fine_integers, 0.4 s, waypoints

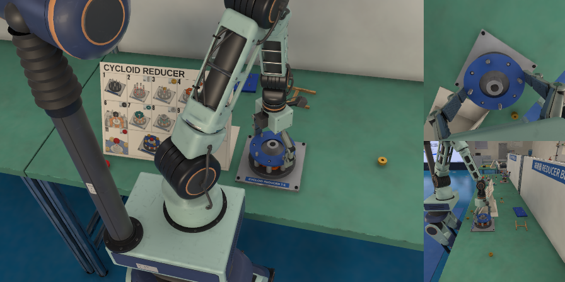R 352 -132 65, -1 0 -100, -69 -72 1, 135. Base. Camera -479 -244 1024, 64 23 -74, 25 -96 -8
35232,-13191,6464,29089,-11741,-100,13549,0,0,0

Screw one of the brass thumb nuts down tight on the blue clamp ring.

35245,-13195,8140,29107,-11729,53,13800,-2,14,0
